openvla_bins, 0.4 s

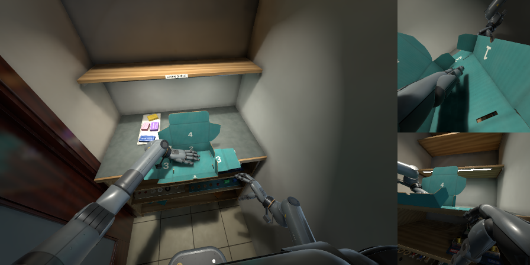R 222 299 726, -70 20 69, -7 -97 21, 96, tips 17 -13 122, 29 106 123, 6 107 125, -18 107 121. L -95 195 796, 13 71 69, -95 30 -12, 28, tips 58 -103 74, 33 -143 96, 6 -153 101, -22 -144 97. Base. Camera 1525, 0 -72 -70

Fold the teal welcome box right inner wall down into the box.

123 112 165 128 128 130 255 128 128 128 128 128 128 128 128 128 128 128 128 128 128 128 128 128 128 35 128 128 128 128 128 128 128 128 128 128 128 128 128 128 128
